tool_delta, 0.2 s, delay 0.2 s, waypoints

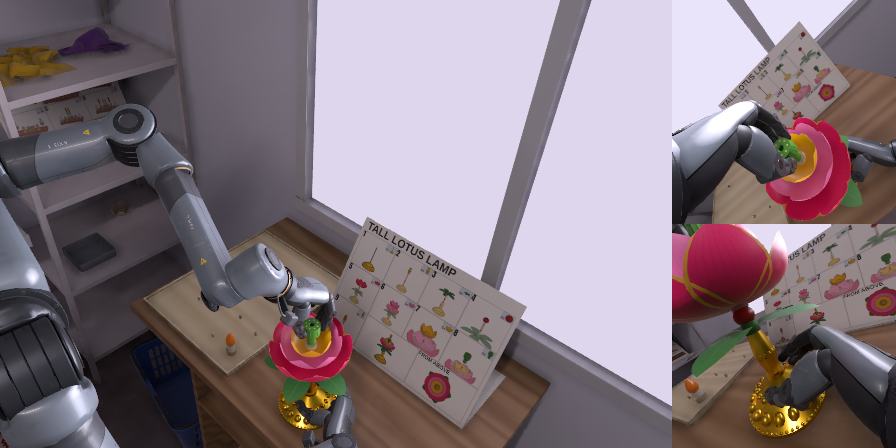R 1 991 703, -60 41 68, 68 -19 71, 48, tips 22 17 124, 26 77 124, 6 85 125, -13 41 61. L -9 791 716, 0 100 1, -78 0 -63, 26, tips 17 -27 123, 26 -70 124, 6 -70 124, -13 -40 64. Base. Camera 1034, 3 60 80, 100 -5 0

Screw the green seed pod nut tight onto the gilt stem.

R490496504501498502484t495504499i500500500m500492500r500500500 L501500502500501523486t501491498i499507498m500505498r500500495 B500500500
